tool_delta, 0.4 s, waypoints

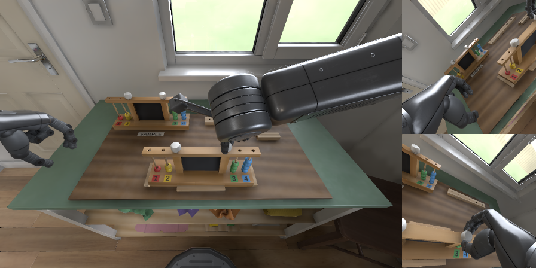R 73 310 254, 0 100 -1, 37 1 93, 20, tips 15 29 124, 24 64 125, 6 64 125, -10 42 56, -22 41 51. L -328 267 199, 0 100 0, -26 0 -97, 37, tips 15 -20 124, 24 -72 125, 6 -73 125, -10 -40 66, -22 -39 59. Base. Head 0 37. Camera 491, 0 72 69, 100 0 0

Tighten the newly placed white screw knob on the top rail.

R500500500500500603485t502515496i498491498m500493497r500502499l500500500 L500500500500500502501t500501500i500501500m500499500r500500500l500499500 B500500500 E498501
